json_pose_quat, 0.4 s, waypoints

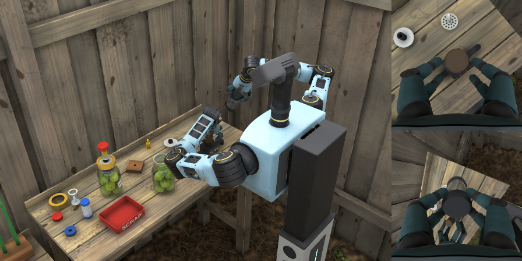R 496 -317 247, 44 -9 -89, -85 -35 -39, 30, tips 19 -23 130, 19 23 130, -19 23 130, -19 -23 130. L 506 -137 110, 38 -33 -86, -65 -76 0, 51, tips 19 34 131, 19 -34 131, -19 -34 131, -19 33 131. Base. Camera -592 1031 1278, 58 -57 -58, -72 -70 -3
{"right": {"position": [0.496, -0.317, 0.247], "rotation": [0.095, -0.795, 0.562, -0.209], "gripper": 0.030, "thumb": [0.019, -0.023, 0.130], "index": [0.019, 0.023, 0.130], "middle": [-0.019, 0.023, 0.130], "ring": [-0.019, -0.023, 0.130]}, "left": {"position": [0.506, -0.137, 0.110], "rotation": [0.090, 0.905, -0.336, 0.244], "gripper": 0.051, "thumb": [0.019, 0.034, 0.131], "index": [0.019, -0.034, 0.131], "middle": [-0.019, -0.034, 0.131], "ring": [-0.019, 0.033, 0.131]}, "base": [0.000, 0.000, 0.000]}

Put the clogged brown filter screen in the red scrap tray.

{"right": {"gripper": 0.015, "thumb": [0.018, 0.002, 0.120], "index": [0.021, -0.013, 0.111], "middle": [-0.017, -0.014, 0.111], "ring": [-0.017, 0.013, 0.111]}, "left": {"rotation": [0.090, 0.906, -0.335, 0.244], "gripper": 0.016, "thumb": [0.019, 0.022, 0.130], "index": [0.019, -0.020, 0.131], "middle": [-0.019, -0.020, 0.131], "ring": [-0.019, 0.020, 0.131]}}
